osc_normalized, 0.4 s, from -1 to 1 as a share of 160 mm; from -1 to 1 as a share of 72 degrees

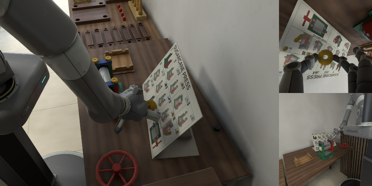R 522 121 184, 45 57 -69, -78 63 1, 43, tips 0 -34 175, 30 95 176, 0 32 178, -30 94 176. Base. Camera 532 -427 845, -6 68 -73, 100 9 0

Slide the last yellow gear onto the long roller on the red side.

[-0.172, 0.008, 0.241, 0.074, -0.050, 0.210, 0.64, 0.000, 0.000, 0.000, 0.000, 0.000, 0.000, 0.000, 0.000, 0.000, 0.000, 0.000, 0.000, 0.000, 0.000, 0.000]
